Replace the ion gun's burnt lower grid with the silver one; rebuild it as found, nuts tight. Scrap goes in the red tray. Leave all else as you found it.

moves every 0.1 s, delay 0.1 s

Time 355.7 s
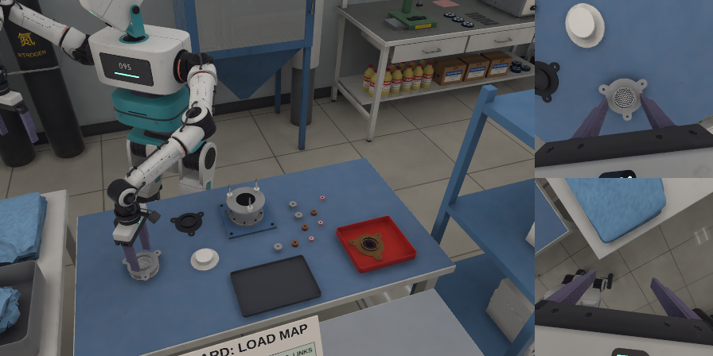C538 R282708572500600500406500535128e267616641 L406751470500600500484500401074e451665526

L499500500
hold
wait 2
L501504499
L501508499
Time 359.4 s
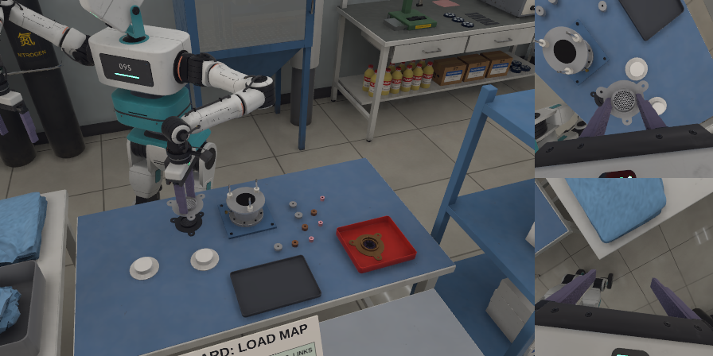C538 R282708572500600500406500535128e267616641 L446719499499600499480499402057e503653553

L544500533
L545500533
L545500534501501499500
L544501533
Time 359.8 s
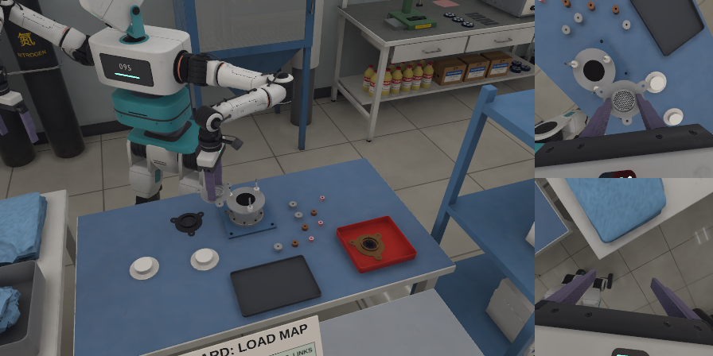C538 R282708571500600500406500535128e267616641 L466719514499600500480499402057e516660574

L540506530
L534512526
L520513515500501500500e505510526
L507511504e501506509
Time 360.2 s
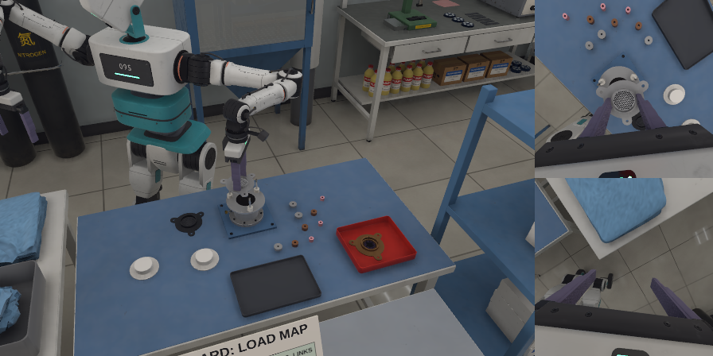C538 R282708572500600500406500535128e267616641 L482723526500600500479500402057e520665591

L501507500
L500503500
L500501500
hold
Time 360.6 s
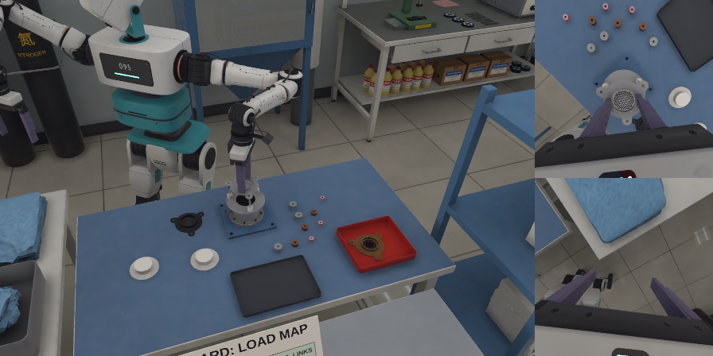C538 R282708571500600500406500535128e267616641 L483726527500600500479500402057e520666591

hold
L499499500
hold
L500499500
L501499499500499500500
hold
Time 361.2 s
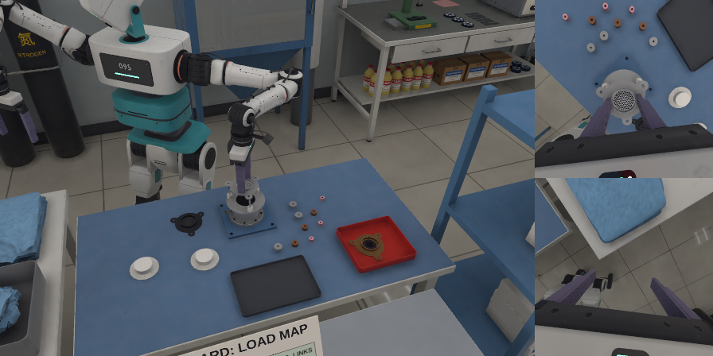C538 R282708572500600500406500535128e267616641 L483726526500600500479500402057e520666591

hold
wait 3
L501500500
L501502501
L501504501
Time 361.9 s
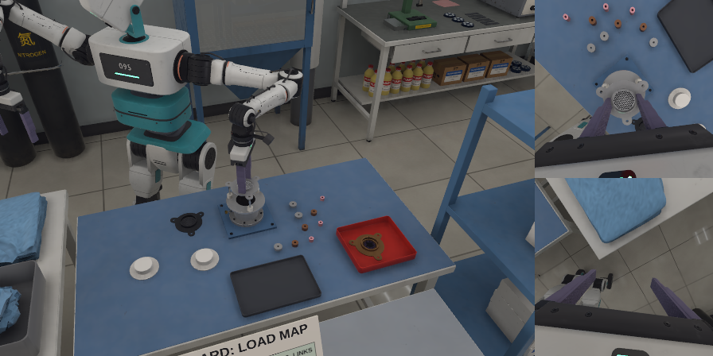C538 R282708571500600500406500535128e267616641 L483726526500600500480500402057e520666591

L500505500
L500505500
L500505500
L500505500
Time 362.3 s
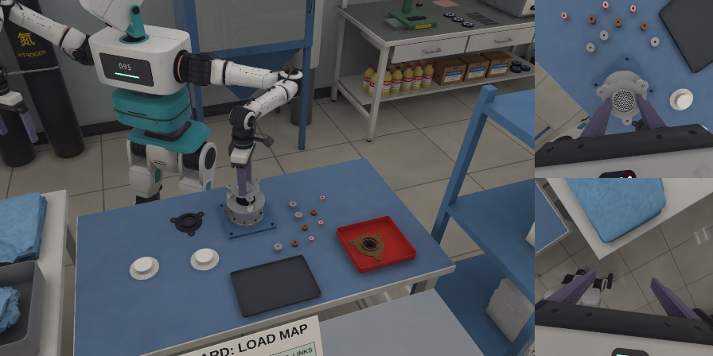C538 R282708571500600500406500535128e267616641 L483729526500600500480500402057e521666592

L500505500
hold
hold
hold
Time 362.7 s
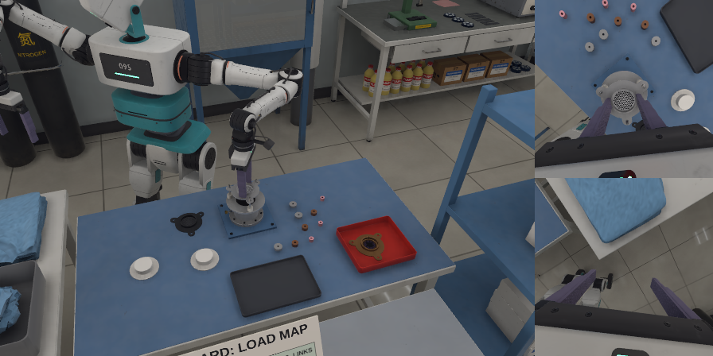C538 R282708571500600500406500535128e267616641 L483730526500600500479500402057e521666592

L500505500
L500510500
L500512500
L500511500
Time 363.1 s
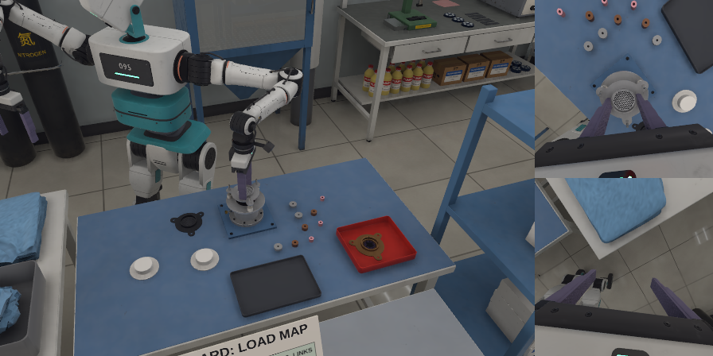C538 R282708571500600500406500535128e267616641 L483734526500600500480500402057e521665592

L500509500
L500505500
L500502500
hold
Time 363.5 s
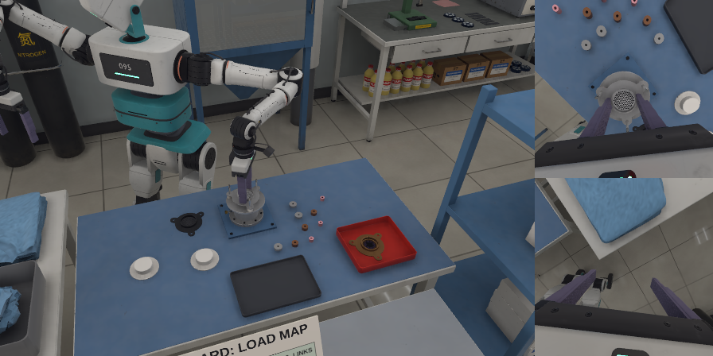C538 R282708572500600500406500535128e267616641 L483737526500600500480500402057e521665591

hold
L500501500500500500510
hold
hold
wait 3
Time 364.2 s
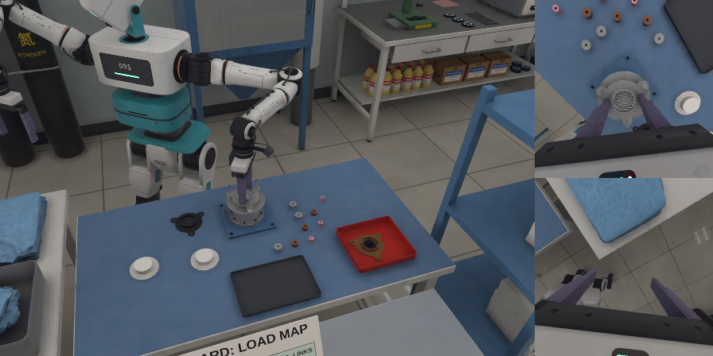C538 R282708572500600500406500535128e267616641 L483737526500600500480500402067e521665591

L500491500
L500473500e500504501
L509464503
L527470509
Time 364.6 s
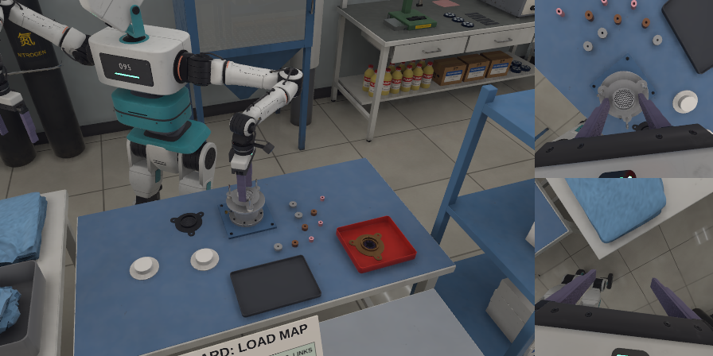C538 R282709572500600500406500535128e267616641 L484729526500600500479500402067e521666593

L541482514
L549493516
L552499517
L553500517e499499527
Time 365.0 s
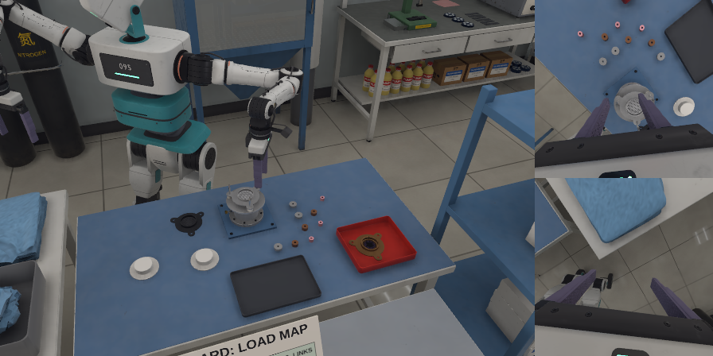C538 R282708572500600500406500535128e267616641 L502722533499600500480500402067e521669606

L553500517e499491524
L553501517e499490522
L553501517
L552501517
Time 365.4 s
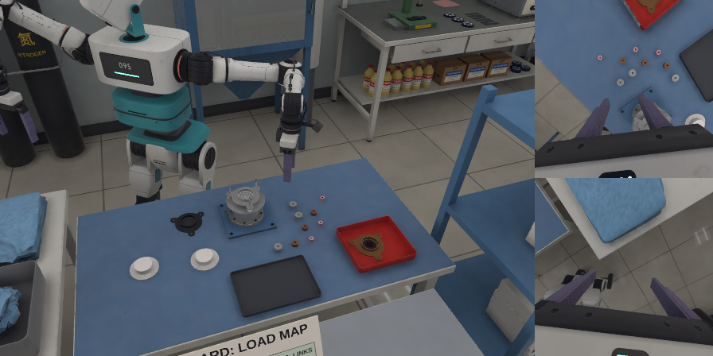C538 R282709572500600500406500535128e267616641 L526723540499600500480500402067e521666615

L549510516
L544523514
L535536511e499507502
L525547507e499512499
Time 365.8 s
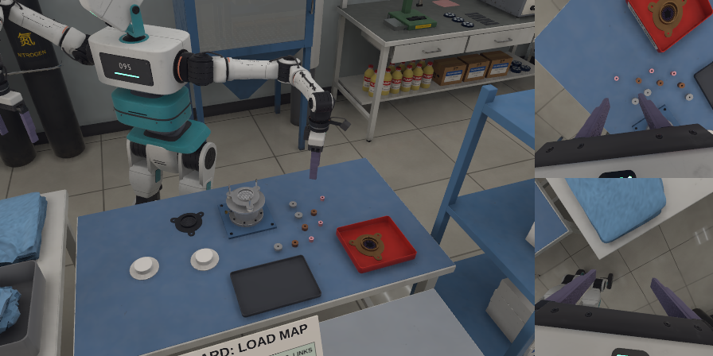C538 R282708572500600500406500535128e267616641 L546730547499600500480500402067e520667617

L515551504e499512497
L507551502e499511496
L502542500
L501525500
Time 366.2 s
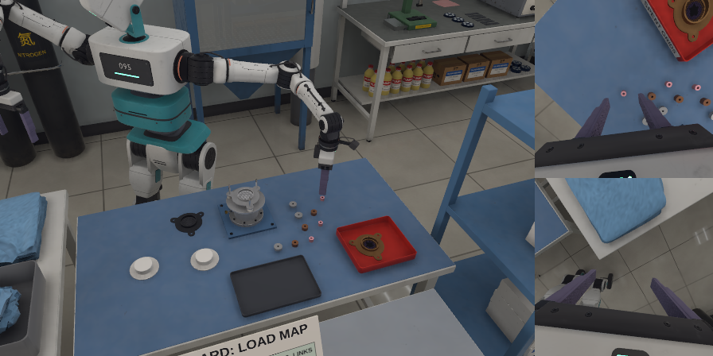C538 R282708571500600500406500535128e267616641 L552752549499600501480500402067e520672615

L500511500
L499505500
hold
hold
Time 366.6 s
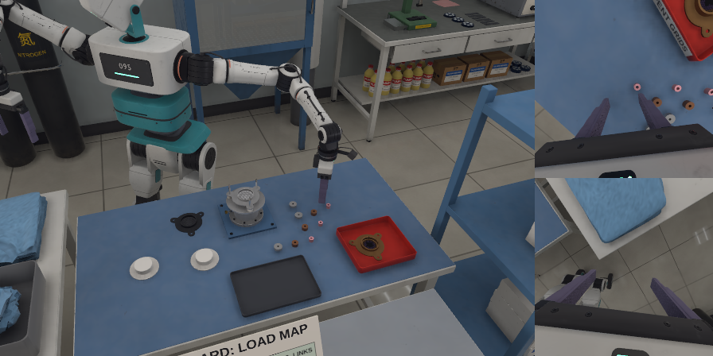C538 R282708572500600500406500535128e267616641 L552757549500600500480500402067e520672615

L500500500
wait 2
L506492486500500500465
L512487471
L513497465
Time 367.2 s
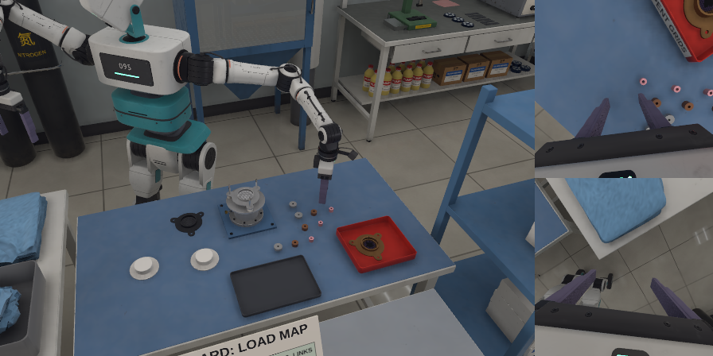C538 R282708572500600500406500535128e267616641 L554754545500600500480500402067e521671608

L513509468
L509509481
L503504494
hold
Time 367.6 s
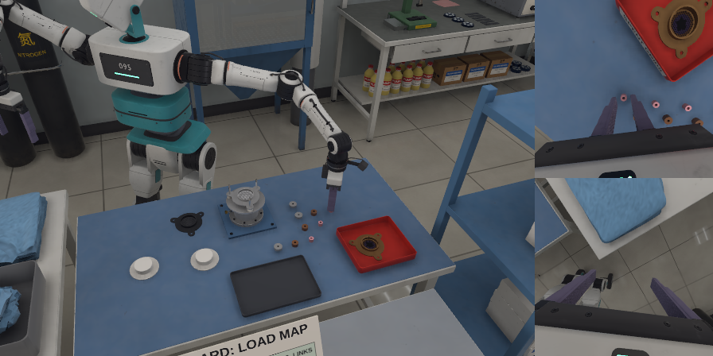C538 R282708571500600500406500535128e267616641 L558757534500600501480500402032e521670596

hold
hold
L500505500
L500509501
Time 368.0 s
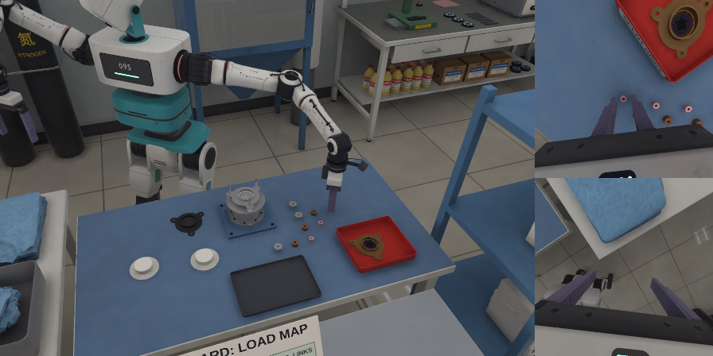C538 R282708571500600500406500535128e267616641 L558757534500600500480500402032e521670596

L500511501
L500510500
L500507500
L500503500
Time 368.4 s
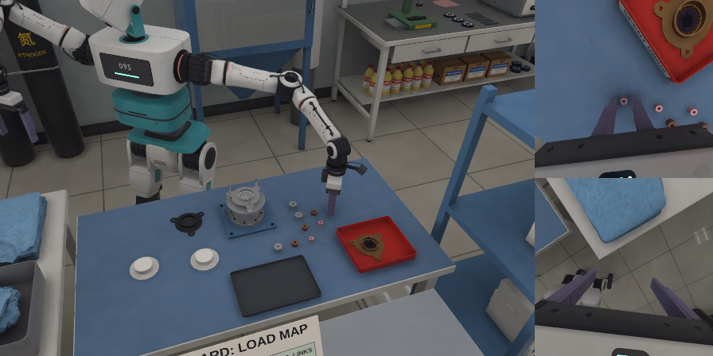C538 R282708572500600500406500535128e267616641 L558762535500600500479500402032e520671595

L500501500
hold
hold
L500500500500500500468
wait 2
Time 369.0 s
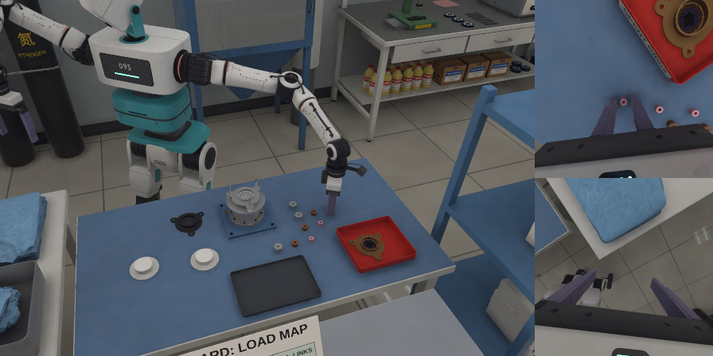C538 R282708572500600500406500535128e267616641 L558762534500600500479500402032e520671595

hold
hold
hold
L500499500
L500492500
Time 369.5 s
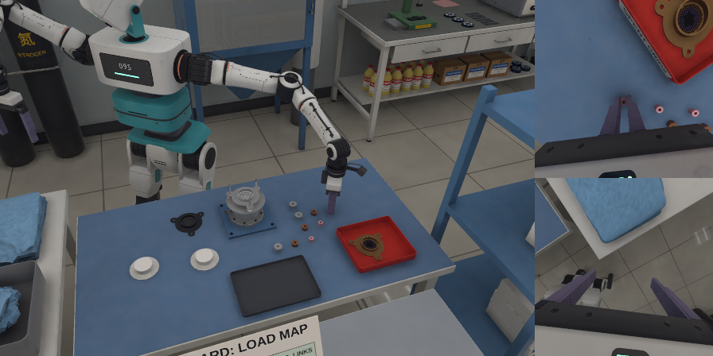C538 R282708572500600500406500535128e267616641 L558762534500600500479500402014e520671595

L500483500
L499467500e501498511
L497454500e501498513
L494448500
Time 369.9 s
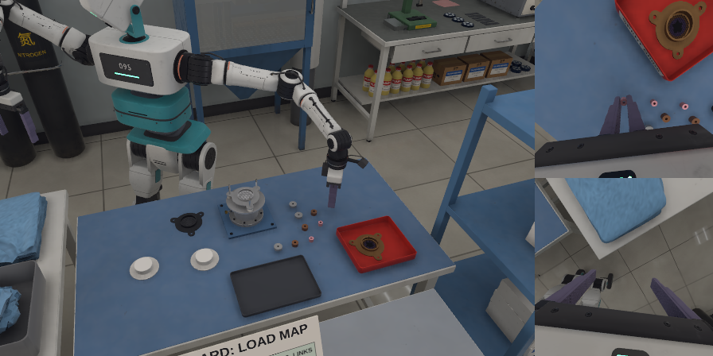C538 R282709572500600500406500535128e267616641 L558748534500600499480499402014e521670600

L491447500
L484450499
L475454498
L464465498
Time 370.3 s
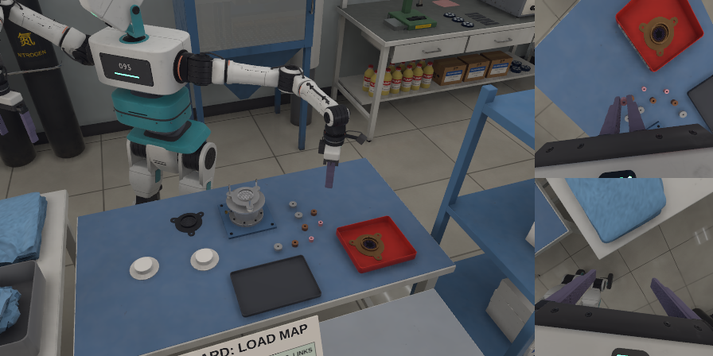C538 R282708572500600500406500535128e267616641 L551726534501600499479500402014e521667603

L455477498
L449489497
L445497497
L444501497
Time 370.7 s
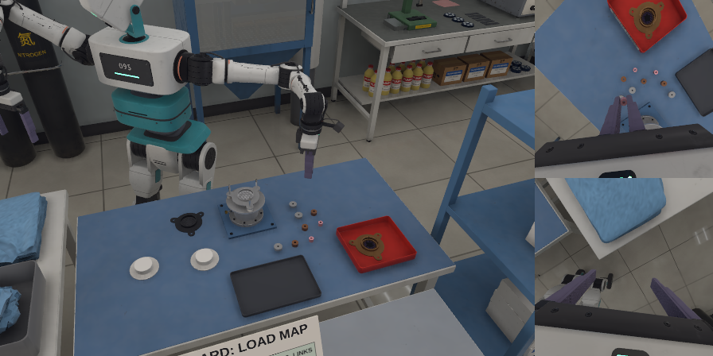C538 R282708572500600500406500535128e267616641 L530719533501600500479500402014e521666606

L444501497
L443501497
L444501497
L444501497
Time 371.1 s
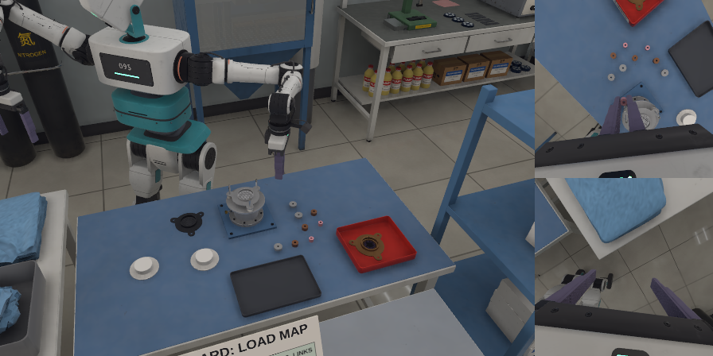C538 R282708572500600500406500535128e267616641 L506720531501600500480500402014e522665604

L444501497e499498478
L444501497e498499474
L446501496
L451506497
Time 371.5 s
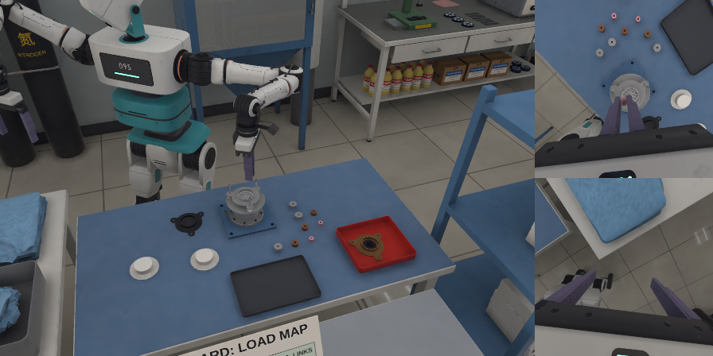C538 R282708571500600500406500535128e267615641 L481720530501600500480500402014e521663592

L458513498
L475514499
L492512500
L500507500
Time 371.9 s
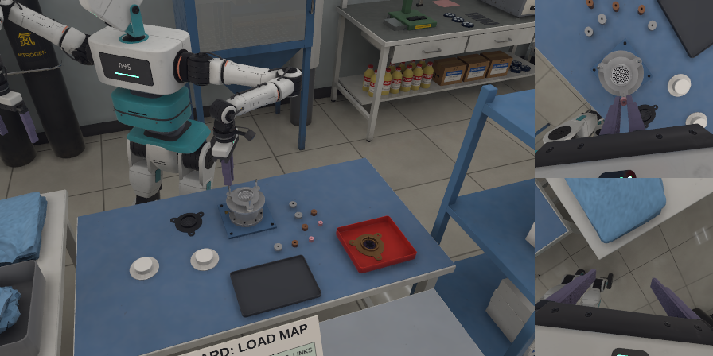C538 R282709571500600500406500535128e267615641 L469725529500600500479500402014e519661585

L501503500
hold
hold
hold
L500502500
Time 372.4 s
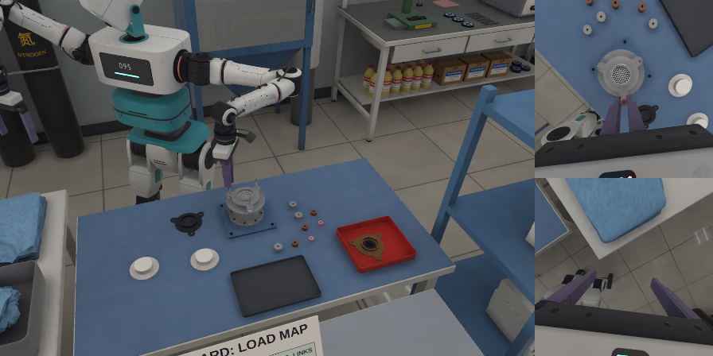C538 R282708572500600500406500535128e267615641 L470726529500600500480500402014e520661585

L500503500
L500504500
L500506500
L500506500
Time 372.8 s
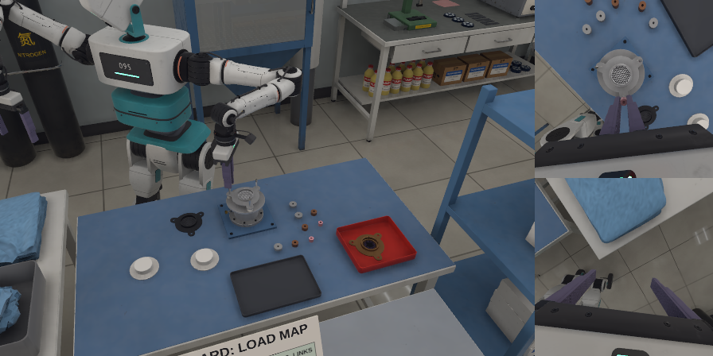C538 R282708572500600500406500535128e267615641 L470728529500600500479500402014e520661585

L500506500
L500506500
L500506500
hold
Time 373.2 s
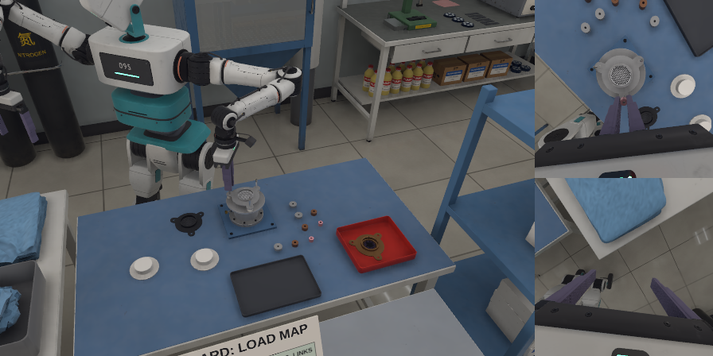C538 R282708572500600500406500535128e267615641 L470730529500600500479500402014e520661585

hold
hold
L500501500
L500499501
L500500501
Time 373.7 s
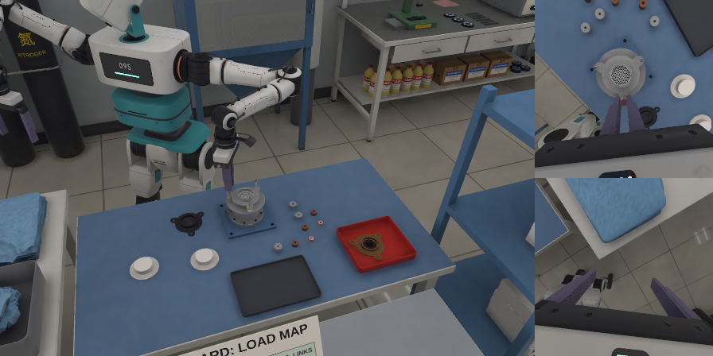C538 R282709572500600500406500535128e267615641 L470730529500600500479500402014e520661586

L500502500
L500503500
L500504500
L500505500
hold
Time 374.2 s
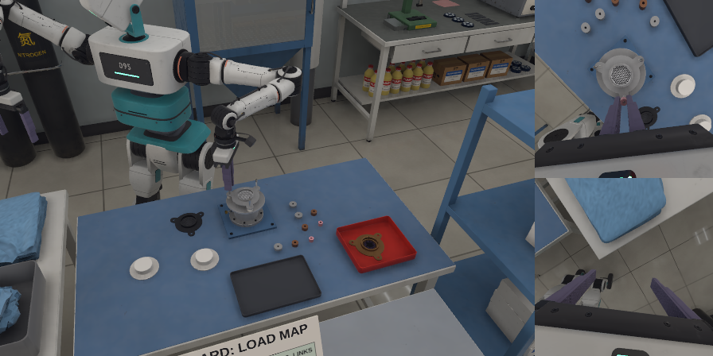C538 R282708572500600500406500535128e267615641 L470730529500600500480500402014e520661586

hold
L500502500
L500499500
L500500500
L500502500
L500503500
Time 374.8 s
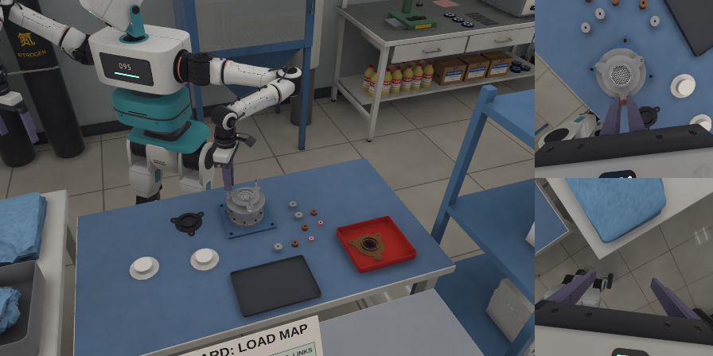C538 R282708572500600500406500535128e267615641 L470730529500600500479500402014e520661586

L500503500
hold
hold
hold
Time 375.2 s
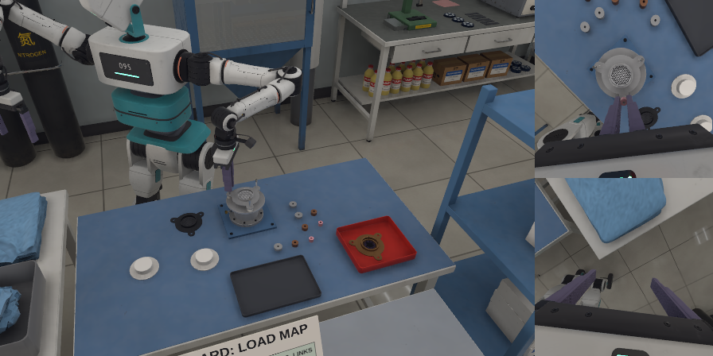C538 R282708572500600500406500535128e267615641 L470731529500600500479500402014e520661586

L500505500
L500509500
L500511500
L500510500
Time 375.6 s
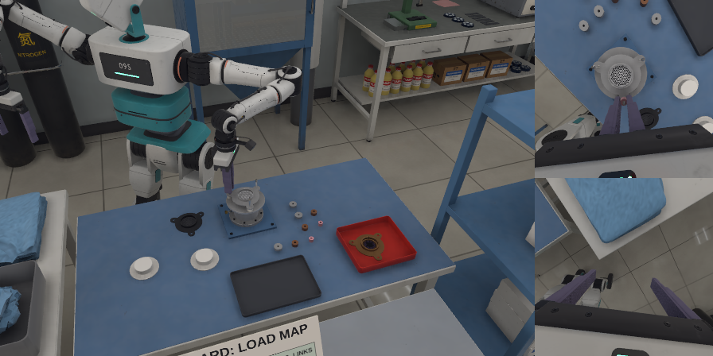C538 R282708572500600500406500535128e267615641 L470734529500600500479500402014e520661585

L500508500
L500506500
L500504500
hold
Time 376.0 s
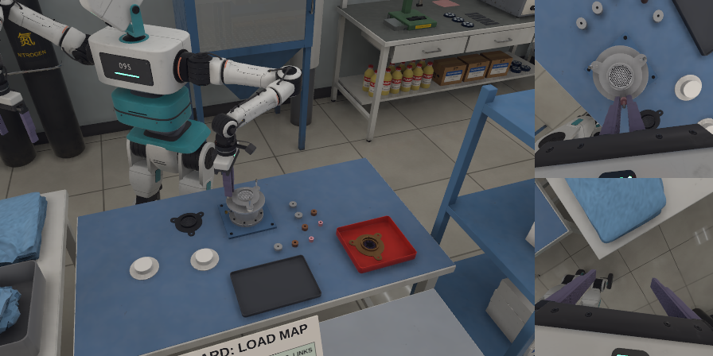C538 R282708572500600500406500535128e267615641 L470737529500600500479500402014e519661585

hold
L500501500500500500518
hold
hold
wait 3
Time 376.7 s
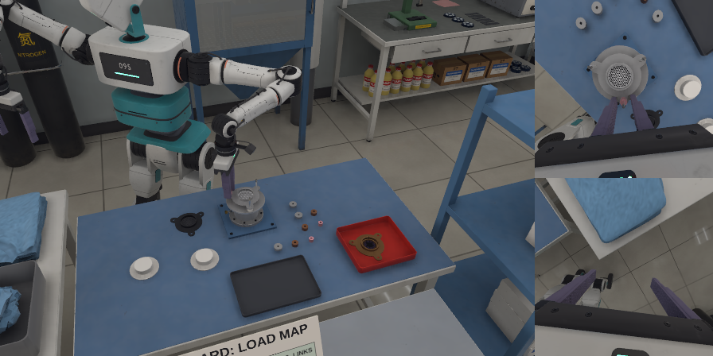C538 R282709572500600500406500535128e267615641 L469737529500600500479500402032e519661585

L500489500
L500471500e501504504
L509465498500501500500e502505507
L526471496500503500500e502504512
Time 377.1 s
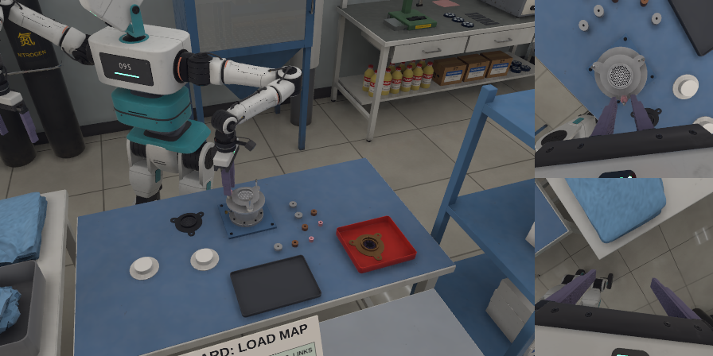C538 R282709572500600500406500535128e267616641 L470729529500600499479499402032e520662587

L540482494501504500500e503505517
L548493492501504500500
L551499491500504500500
L552500492500504499500
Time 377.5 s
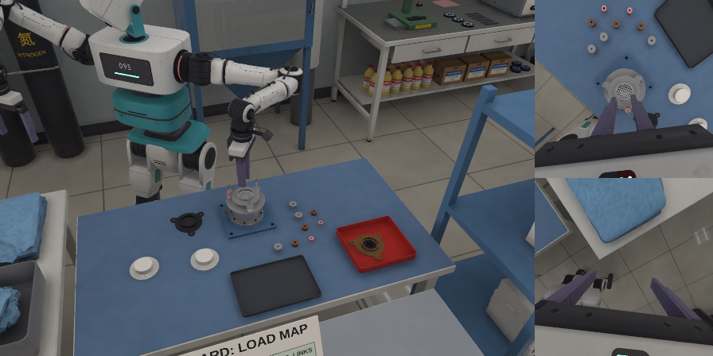C538 R282708571500600500406500535128e267616641 L488722526499600500474500404032e521664594

L552500492500504499500
L551500491499504499500
L551500491499504499500e500502501
L552500491500504499500e500501497
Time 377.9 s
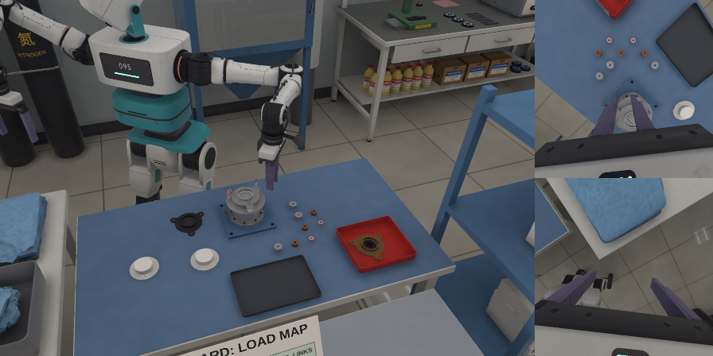C538 R282708572500600500406500535128e267616641 L511722523499600500468500405032e521664597

L552502491500504499500e499499492
L551504491500504499500e498500489
L547512491499504499500
L541526492499504499500
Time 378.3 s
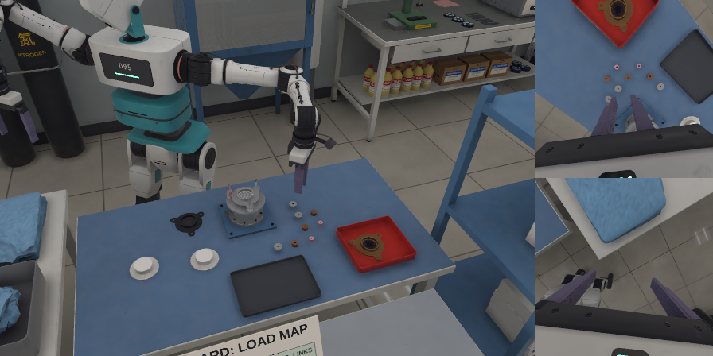C538 R282708571500600500406500535128e267615640 L534724519499600501462500407032e521663592

L532538494500505499500
L521546495500505499500
L513549497499504498500
L507549498499504499500
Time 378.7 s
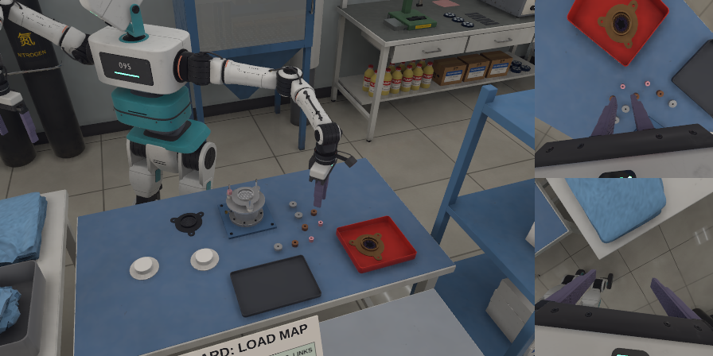C538 R282708572500600500406500535128e267615641 L546741517499600501456501410032e519662585

L502540498
L501524499499501499500
L500512500
L499505500
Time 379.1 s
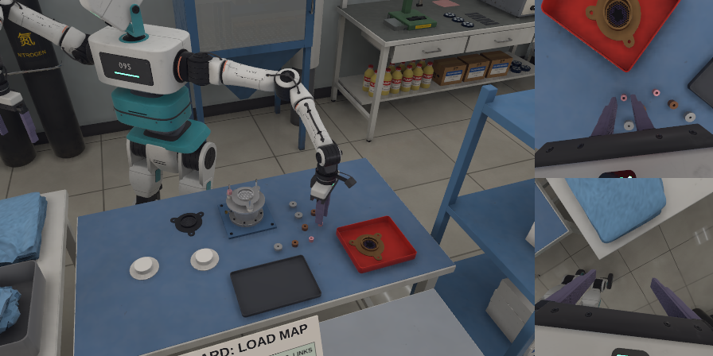C538 R282708571500600500406500535128e267615640 L547756517500600500453500412032e518662581

hold
L500501500
hold
hold
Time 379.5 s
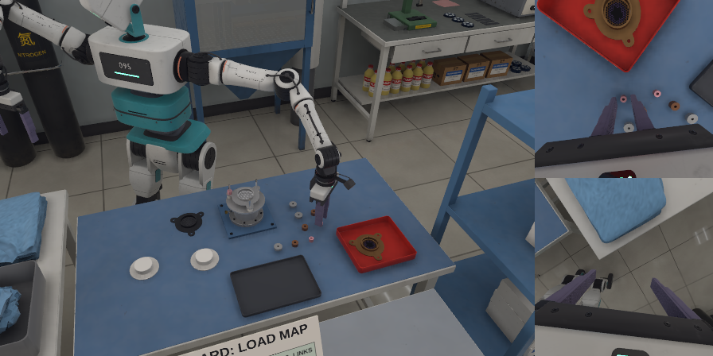C538 R282708572500600500406500535128e267615640 L547757517500600500453500412032e518662581

hold
L500504501
L500509501
L500511501
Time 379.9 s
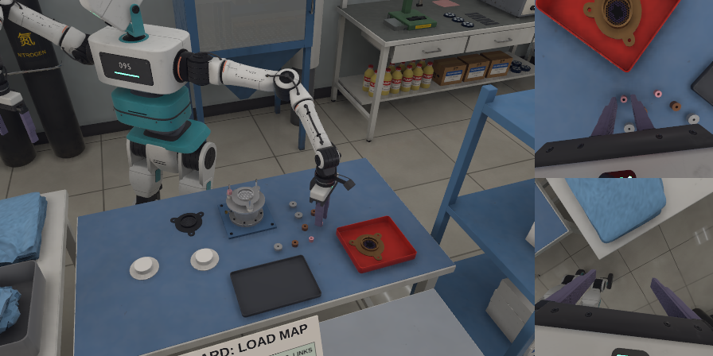C538 R282708572500600500406500535128e267615640 L547759517500600500453500412032e518662580

L500510500
L500507499
L500503500
L500501500
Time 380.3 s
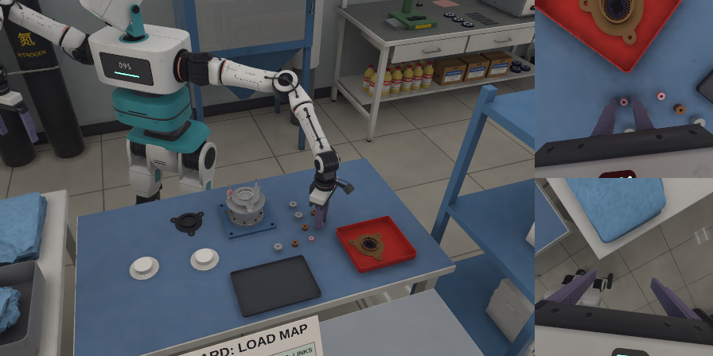C538 R282708571500600500406500535128e267615640 L547762517500600500453500412032e517662578

hold
L500500500
hold
L500500500500500500468
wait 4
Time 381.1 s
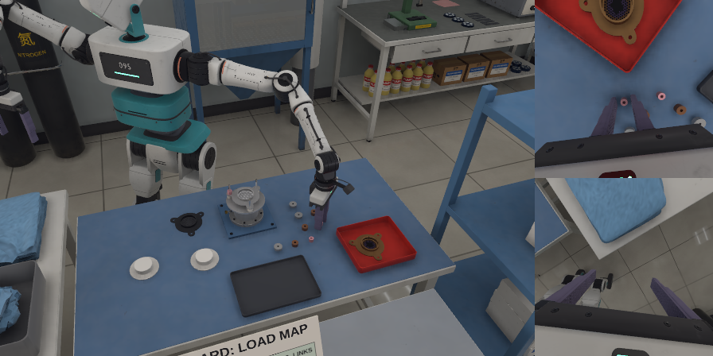C538 R282708572500600500406500535128e267615640 L547762517500600500453500412020e517662578

hold
L500499500
L500492500
L500483500
